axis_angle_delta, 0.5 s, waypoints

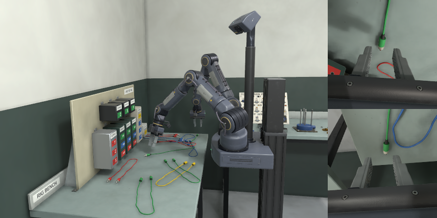R 292 -471 100, -1 -35 -94, 100 -1 -1, 34. L 549 -19 71, 26 24 -93, -69 73 0, 34. Base. Camera 142 1599 574, 19 -97 -16, -98 -19 -2

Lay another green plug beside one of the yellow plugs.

right position: 0.0 0.0 0.0
left position: 1.8 1.6 -5.5; rotation: 0.07 0.07 -1.00 2.4
base: 0.0 0.0 0.0
